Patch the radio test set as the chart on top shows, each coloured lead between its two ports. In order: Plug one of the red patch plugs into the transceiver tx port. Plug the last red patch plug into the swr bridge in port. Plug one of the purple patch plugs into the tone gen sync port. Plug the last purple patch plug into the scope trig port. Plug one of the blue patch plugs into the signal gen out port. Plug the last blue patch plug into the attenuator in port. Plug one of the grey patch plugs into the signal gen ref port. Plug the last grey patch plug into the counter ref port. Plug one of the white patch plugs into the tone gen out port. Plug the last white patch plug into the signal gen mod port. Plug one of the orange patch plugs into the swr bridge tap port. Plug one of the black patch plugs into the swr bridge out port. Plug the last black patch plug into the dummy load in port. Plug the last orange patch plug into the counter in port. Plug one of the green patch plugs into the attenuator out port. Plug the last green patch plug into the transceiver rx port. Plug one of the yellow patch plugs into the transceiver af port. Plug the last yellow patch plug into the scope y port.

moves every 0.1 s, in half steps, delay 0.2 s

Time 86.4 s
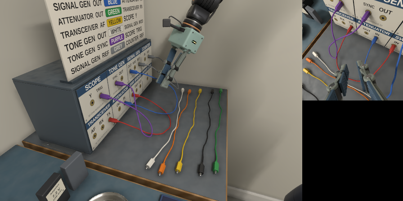C531 R509567391454586478456499590022e583446359

R491542390500466500500
R487546395501468498500
R482550393499470497500
R473558405498472499500e447532504
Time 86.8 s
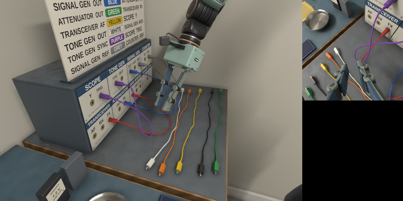C531 R507575367462587468435500576022e580447357

R467566422500474500500
R463562450500480500500
R466550477500486500500
R478530496
